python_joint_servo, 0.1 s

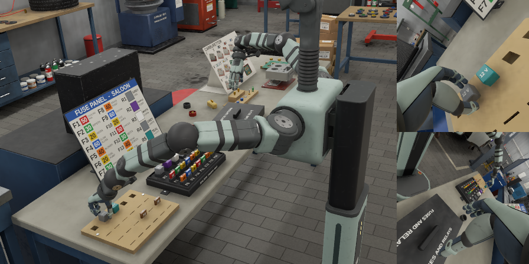R joints 124 40 11 45 4 -96 -125, 520 -426 196, 0 0 -100, -14 99 0, 81, tips 13 -10 103, 18 89 104, 3 90 105, -11 90 102. L joints 113 50 22 67 11 -13 -55, 599 476 23, 0 0 -100, -100 -1 0, 41, tips 13 -12 105, 20 -66 106, 5 -66 105, -8 -34 55. Torso joints 720. Base. Camera -355 1321 920, 48 -75 -44, -86 -51 -6
right.servo_j([2.158, 0.699, 0.196, 0.787, 0.066, -1.671, -2.181])
right.gripper.move(0.081)
right.move_thumb(0.013, -0.010, 0.103)
right.move_index(0.018, 0.089, 0.104)
right.move_middle(0.003, 0.090, 0.105)
right.move_ring(-0.011, 0.090, 0.102)
left.servo_j([1.969, 0.877, 0.383, 1.173, 0.198, -0.228, -0.956])
left.gripper.move(0.041)
left.move_thumb(0.013, -0.012, 0.105)
left.move_index(0.020, -0.066, 0.106)
left.move_middle(0.005, -0.066, 0.105)
left.move_ring(-0.008, -0.034, 0.055)
torso.move(0.720)
base.move(0.000, 0.000, 0.000)

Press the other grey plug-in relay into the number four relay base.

right.servo_j([2.156, 0.699, 0.197, 0.786, 0.066, -1.672, -2.181])
left.servo_j([1.969, 0.877, 0.383, 1.175, 0.199, -0.225, -0.955])
left.move_thumb(0.012, -0.012, 0.104)
